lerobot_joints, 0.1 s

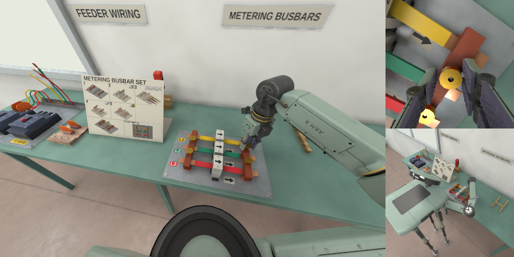R joints 81 100 -74 120 -73 98 9, 603 -135 79, 0 0 -100, 53 -85 0, 32. Torso joints 618. Base. Head 12 45. Camera 235 17 500, 69 15 -71, 21 -98 0
{"j1.pos": 81.3, "j2.pos": 100.3, "j3.pos": -73.9, "j4.pos": 119.5, "j5.pos": -73.0, "j6.pos": 98.3, "j7.pos": 8.8, "grip.pos": 27, "t1.pos": 617.9, "forward.pos": 0.0, "left.pos": 0.0, "turn_left.pos": 0.0, "pan.pos": 12.0, "tilt.pos": 44.9}

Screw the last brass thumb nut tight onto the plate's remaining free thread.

{"j1.pos": 81.5, "j2.pos": 100.5, "j3.pos": -74.1, "j4.pos": 119.7, "j5.pos": -72.9, "j6.pos": 98.1, "j7.pos": -21.3, "grip.pos": 27, "t1.pos": 619.3, "forward.pos": 0.0, "left.pos": 0.0, "turn_left.pos": 0.0, "pan.pos": 12.0, "tilt.pos": 44.9}
